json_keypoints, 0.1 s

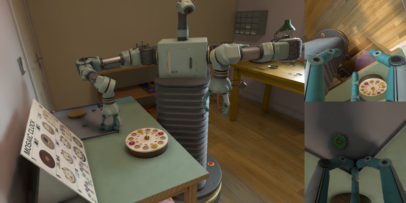R 398 -333 811, 0 0 -100, -60 80 0, 9, tips 0 -13 132, 11 6 132, -11 6 132. L 410 188 947, 0 0 -100, 90 44 0, 80, tips 0 48 147, 42 -24 147, -41 -24 146. Base. Camera 1308 112 1368, -89 -22 -39, -21 97 -6
{"right": {"points": [397.4, -333.3, 930.7, 406.4, -344.9, 810.7, 388.9, -321.4, 810.7], "thumb": [0.0, -12.8, 132.2], "index": [11.0, 6.0, 132.3], "middle": [-11.0, 6.2, 132.4]}, "left": {"points": [409.9, 188.5, 1067.4, 454.4, 210.1, 947.3, 365.0, 166.2, 947.6], "thumb": [0.0, 48.1, 146.7], "index": [41.6, -23.8, 146.6], "middle": [-41.1, -23.6, 146.4]}, "base": [0.0, 0.0, 0.000]}

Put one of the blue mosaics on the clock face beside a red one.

{"right": {"points": [393.0, -339.4, 929.3, 402.1, -351.8, 809.3, 383.8, -327.2, 809.3], "thumb": [0.0, -12.6, 133.0], "index": [11.7, 6.4, 133.0], "middle": [-11.7, 6.5, 133.0]}, "left": {"points": [410.1, 188.4, 1067.3, 454.6, 210.1, 947.2, 365.1, 166.1, 947.5], "thumb": [0.0, 48.4, 146.3], "index": [41.3, -23.6, 146.9], "middle": [-40.7, -23.0, 146.4]}, "base": [-0.1, 0.0, 0.000]}
